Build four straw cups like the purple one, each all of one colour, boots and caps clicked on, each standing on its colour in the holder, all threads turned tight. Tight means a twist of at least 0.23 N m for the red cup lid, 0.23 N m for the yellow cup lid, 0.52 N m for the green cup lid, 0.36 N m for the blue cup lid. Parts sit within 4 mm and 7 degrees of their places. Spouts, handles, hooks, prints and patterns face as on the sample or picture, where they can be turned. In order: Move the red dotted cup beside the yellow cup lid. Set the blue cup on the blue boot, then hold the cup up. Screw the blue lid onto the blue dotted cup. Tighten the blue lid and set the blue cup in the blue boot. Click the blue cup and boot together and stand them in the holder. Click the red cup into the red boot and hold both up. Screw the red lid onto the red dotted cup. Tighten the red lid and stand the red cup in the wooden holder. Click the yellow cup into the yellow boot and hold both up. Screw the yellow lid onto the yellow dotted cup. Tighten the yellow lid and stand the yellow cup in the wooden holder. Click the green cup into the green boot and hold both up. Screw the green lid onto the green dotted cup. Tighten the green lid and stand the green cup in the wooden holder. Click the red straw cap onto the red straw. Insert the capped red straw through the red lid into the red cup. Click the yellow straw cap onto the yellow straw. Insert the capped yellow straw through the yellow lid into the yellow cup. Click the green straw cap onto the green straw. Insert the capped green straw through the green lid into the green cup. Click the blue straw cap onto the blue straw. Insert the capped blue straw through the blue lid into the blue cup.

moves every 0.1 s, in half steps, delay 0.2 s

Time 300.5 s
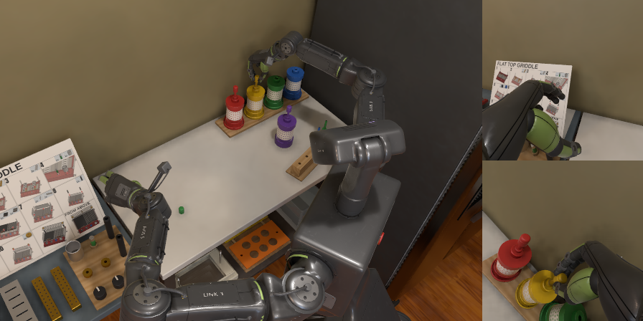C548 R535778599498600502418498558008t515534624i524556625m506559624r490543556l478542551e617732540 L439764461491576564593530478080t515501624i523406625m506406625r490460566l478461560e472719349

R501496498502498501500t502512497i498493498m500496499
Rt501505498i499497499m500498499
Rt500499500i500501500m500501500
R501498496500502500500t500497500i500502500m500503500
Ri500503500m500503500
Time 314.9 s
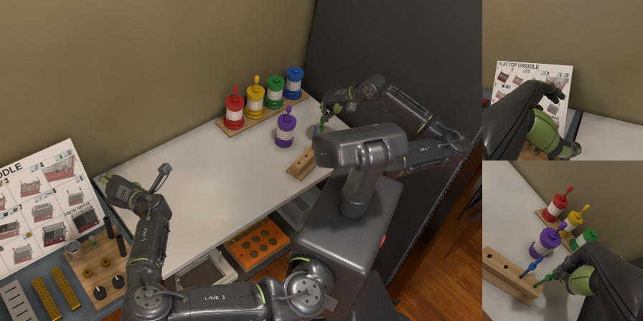C548 R596782553498600502418497557000t516556619i524549625m505550624r490541560l479540554e673749492 L440764460491576565593530478080t515501624i523405625m506406625r490460566l478461560e472719350

R498470501t504524484i494484491m499484490
R499466498r500501499
Ri494485492m498485491
hold
Rt504525483i494484492m499485491
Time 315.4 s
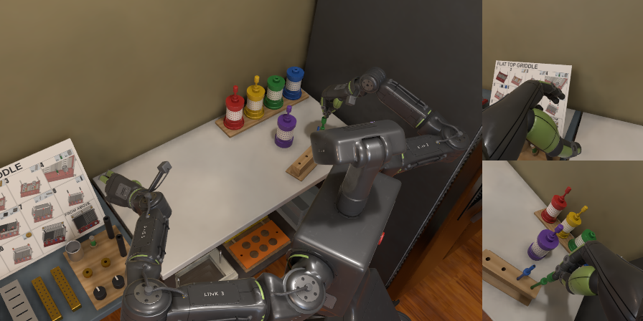C548 R596777554500600500418500557000t516556619i524548624m505549623r490542559l479541553e672746494 L439765461491576564593530478080t515501624i523406625m506406625r490460566l478461560e472719349

Rt504526482m498484490
Rt502520486i495487494m498488493r500501497l500501498
Rt501516489i497489495m499490494r500500498
R499496498t499505495i500496499m498497498r500499500l501500500
R496496499500498500500t496485501i501508502m498510502r500499502l500500503
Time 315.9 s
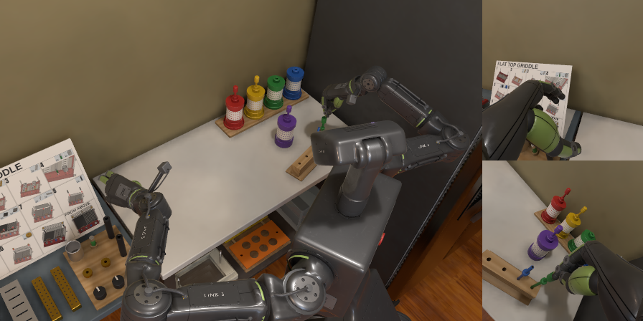C548 R596777554500600500418500557000t517556619i525549625m507548623r490543557l478542552e672746494 L439764461491576564593530478080t515501624i523405625m506406625r490460566l478461560e472719349

R494498500t495471503i500516503m499520504r500499505l500498504
R491500502500502500500t496470504i501519504m500521504l501498506
R491502502i502516502l501498505
R491508502i500507500r500500502e496504507
R494522500t501497501i498502499m500501500r500500502l500500502e498510501
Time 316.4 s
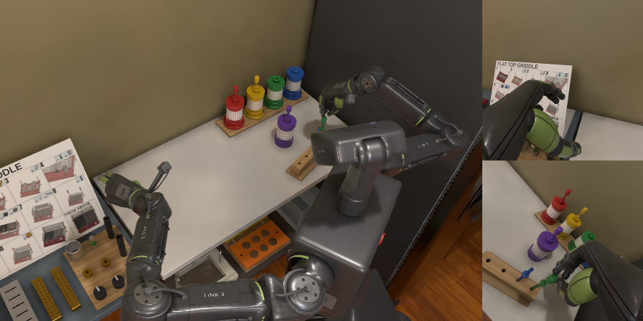C548 R595777555500600500418500557020t513530622i527564628m505567626r490541562l479539557e672746496 L439764461491576564593530478080t515501624i523406625m506406625r490460566l478461560e472719349

R498530499i498501499r500500502
R501528496m501499499r500500502
R501520496t501501501i499500499r500500502
R501510496
Rr500499501
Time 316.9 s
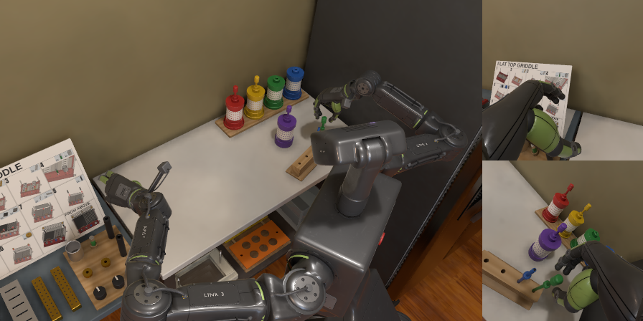C548 R594783555500600500418500558029t513524623i525569627m505569626r490541564l479539560e672747495 L439764461491576564593530478080t515501624i523405625m506406625r490460566l478461560e472719349

hold
Rt501500501i499500499m501500500
R499498498t501503501i499492499m501494500
R499498498500498500500
Rt501505500i500495500m500494500
Rt500505500i500495500m500494500
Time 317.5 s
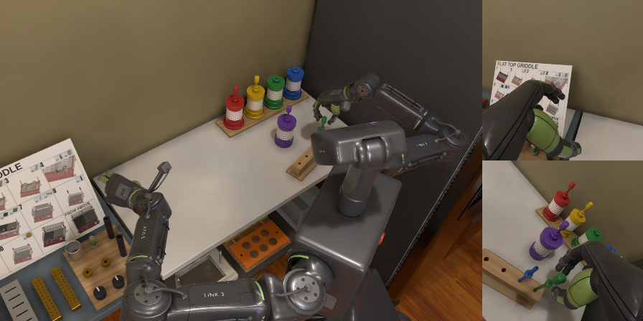C548 R593784555500600500418500557021t515527624i524562625m507564626r490540566l479539560e672747495 L439764461491576564593530478080t515501624i523405625m506406625r490460566l478461560e472719349

Rt500505500i500495500m500494500
Rt500505500i500495500m500494500
Rt501500500i500494500m500494500
Rt501506498i499498499m499497498
R501496498t501512496i499496498m499496497r500500498l500500498
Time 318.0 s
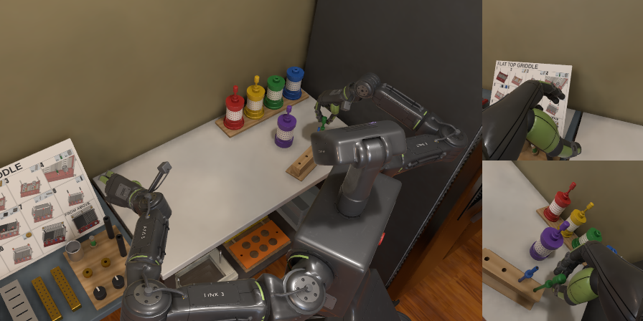C548 R593784555500600500418500557011t515531625i524557626m507557626r490540566l479539560e672747495 L439764461491576564593530478080t515501624i523406625m506406625r490460566l478461560e472719349

R501482498500502500500t501518494i498496497m499495496r500500497l501500497
R501462498t501516495i499494497
R499434498t501514496i499493497r500500497l501501497e494494515
R498414499m500493497r500500497e489492524
R490410514l500500498e483484539
